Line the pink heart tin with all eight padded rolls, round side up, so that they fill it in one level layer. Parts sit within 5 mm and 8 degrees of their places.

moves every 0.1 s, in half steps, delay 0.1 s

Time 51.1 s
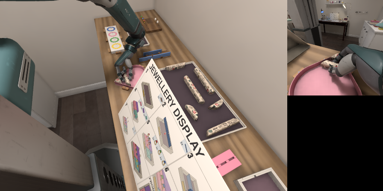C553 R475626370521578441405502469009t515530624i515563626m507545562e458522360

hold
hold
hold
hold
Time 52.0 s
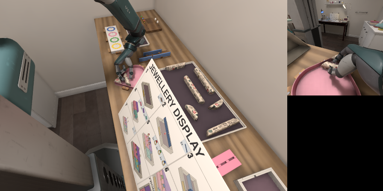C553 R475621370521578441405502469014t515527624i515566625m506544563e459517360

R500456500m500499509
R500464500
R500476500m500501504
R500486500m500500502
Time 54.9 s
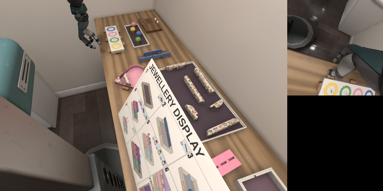C553 R429611423560580494420560505018t515524624i515570626m507543574e420486367

B459500501
B467500501
B482500499
B490500490
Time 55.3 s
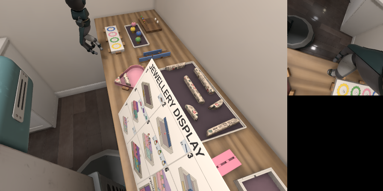C553 R435610408560580494420560506018t515524624i515570626m507543574e424486355

B485500473
B474501457
B468501451
R504496494 B472501458
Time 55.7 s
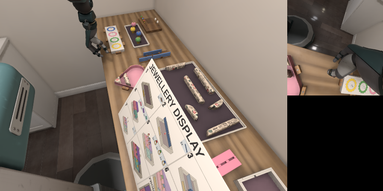C553 R447611402560580490421560511018t515524624i515570626m507543574e433486349

B484500475
hold
R495502507
hold
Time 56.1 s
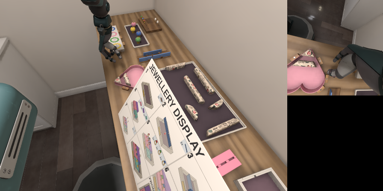C553 R462611392558580485422560517018t515524624i515570626m507543574e443486341

hold
R501500497
hold
hold
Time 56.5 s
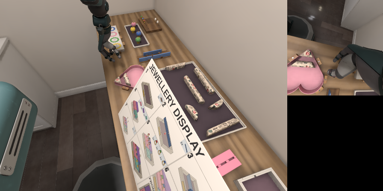C553 R461611392558580485422560517018t515524624i515570626m507543574e443486341

hold
R506500499502502499500
R533500499510514497500
R564502500518528496500
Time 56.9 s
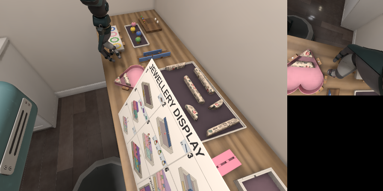C553 R462611393558580485422560519018t515524624i515570626m507543574e444485340

R596502500527540496500
R614502500532548493500
R622502499535550494500
R623504498537550493500
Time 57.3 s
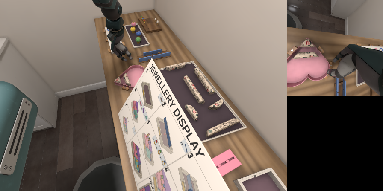C553 R482611393557581484436556552018t515524624i515570626m507543574e456483336

R624504499537548493500
R625504497537548493500
R625504497539546492500
R625502497539544492500
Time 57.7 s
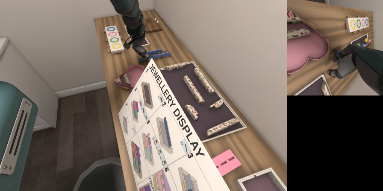C553 R508612392555582485462540583018t515524624i515570626m507543574e469486331

R625502497539542492500
R623504498539540492500
R613504498536534491500
R597504497531528491500
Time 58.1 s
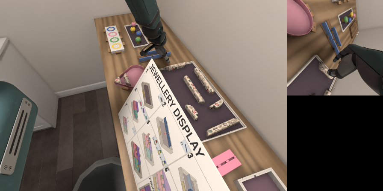C553 R533613392555583491492517598018t515524624i515570626m507543574e479493326

R574502497525522492500
R550502498518514496500
R527500500510508497500
hold
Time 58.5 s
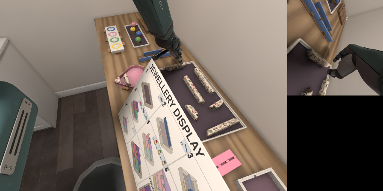C553 R547613392557582496506501600018t515524624i515570626m507543574e483499324

R502500499
hold
R497502499
R491510500500498500500
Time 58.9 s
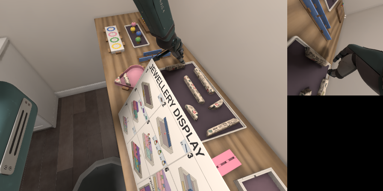C553 R548614392557582496506500600018t515524624i515570626m507543574e483499324

R482520500
R473532500499496498500
R471536501499496498500
R480534501
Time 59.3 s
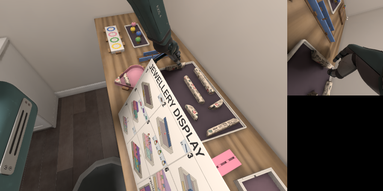C553 R543619392558581498504500600018t515524624i515570626m507543574e482502325

R492530502
R498522501500500500500
R498516501
hold
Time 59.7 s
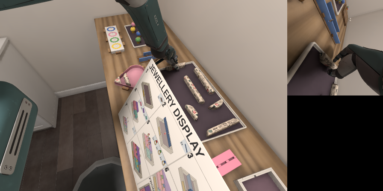C553 R542624392558582498504500600018t515524624i515570626m507543574e482506325

hold
R500500500
hold
Rt500505500i500495500
hold
Rt500505500i500495500
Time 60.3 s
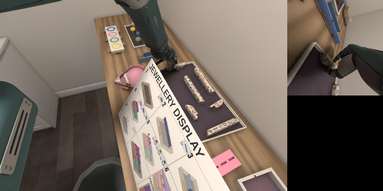C553 R542625392558581498504500600014t515527624i515567626m507543574e482507326

Rt500504500i500499500
Rt500504500
hold
Rt500504500
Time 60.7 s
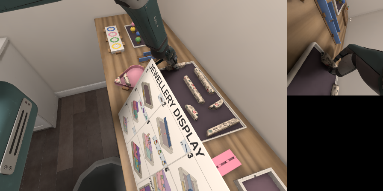C553 R542625392558581498504500600009t515531624i515568626m507543574e482507326

Rt500501500i500495499
Rt500505499i500491498m500500498
Rt500506498i501489497m500500497
R499498498t500507498m500500497
R501490497t501508498m500500497
R502480499m500500497
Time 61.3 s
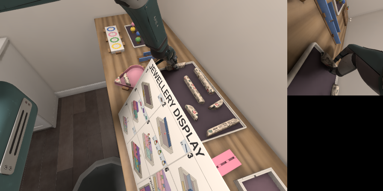C553 R542624392558582498504500600008t515531624i515565625m507543571e482506326

R500464500m500500497
R498454501m500500497
R500450500
R500456500i501492498m500500497
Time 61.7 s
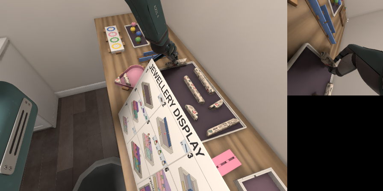C553 R542617392558581498504500600008t515531624i515565625m507543567e481501325

R500468500
R500482500m500500497
R502490499
hold
